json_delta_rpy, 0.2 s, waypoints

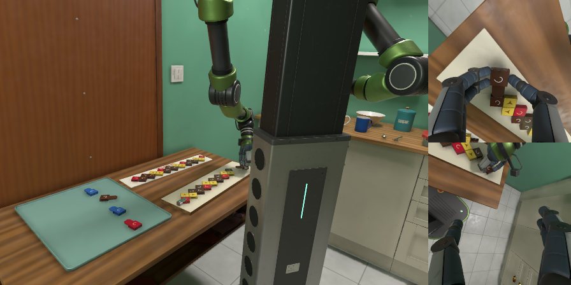R 203 -180 244, 56 0 -83, 72 -49 48, 126, tips 0 -75 146, 12 74 147, -12 74 147. L 368 -63 51, 0 1 -100, -99 14 0, 28, tips 0 23 145, 12 -23 147, -12 -23 146. Base. Camera -775 474 570, 90 -30 -31, -30 -95 5

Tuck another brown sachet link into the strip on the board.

{"right": {"position": {"x": -0.4, "y": 0.5, "z": 0.1}, "rotation": {"roll": 0.1, "pitch": -0.6, "yaw": 0.1}, "index": {"index_x": 0.0, "index_y": -0.1, "index_z": 0.0}, "middle": {"middle_x": 0.0, "middle_y": -0.1, "middle_z": 0.0}}, "left": {"position": {"x": 0.2, "y": -1.4, "z": -1.7}, "rotation": {"roll": -0.5, "pitch": -0.1, "yaw": -0.3}, "grip": 0.11, "thumb": {"thumb_x": 0.0, "thumb_y": -4.4, "thumb_z": -1.0}, "index": {"index_x": 0.0, "index_y": 3.9, "index_z": -0.9}, "middle": {"middle_x": 0.0, "middle_y": 3.6, "middle_z": -0.8}}, "base": {"forward": -0.2, "left": -0.1, "turn_left": 0.0}}
